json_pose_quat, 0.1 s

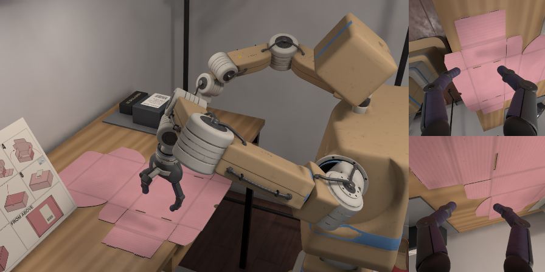R 608 -159 79, 46 19 -87, 9 96 26, 72, tips 0 -48 146, 0 40 147. L 466 201 125, 20 -10 -97, 97 -15 22, 71, tips 0 48 146, 0 -40 147. Base. Camera -17 1110 897, 33 -81 -49, -92 -39 3
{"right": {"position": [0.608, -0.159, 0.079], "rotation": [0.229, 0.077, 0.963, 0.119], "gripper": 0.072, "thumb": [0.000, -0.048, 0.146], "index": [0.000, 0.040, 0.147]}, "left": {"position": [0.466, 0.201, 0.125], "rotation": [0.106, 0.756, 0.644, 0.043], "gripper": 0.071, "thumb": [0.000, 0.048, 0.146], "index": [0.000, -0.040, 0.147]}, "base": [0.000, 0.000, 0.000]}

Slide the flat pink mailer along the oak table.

{"right": {"position": [0.617, -0.159, 0.077], "rotation": [0.243, 0.079, 0.959, 0.123], "gripper": 0.061, "thumb": [0.000, -0.040, 0.146], "index": [0.000, 0.036, 0.147]}, "left": {"position": [0.496, 0.200, 0.115], "rotation": [0.149, 0.611, 0.777, 0.031], "gripper": 0.061, "thumb": [0.000, 0.040, 0.146], "index": [0.000, -0.036, 0.147]}}
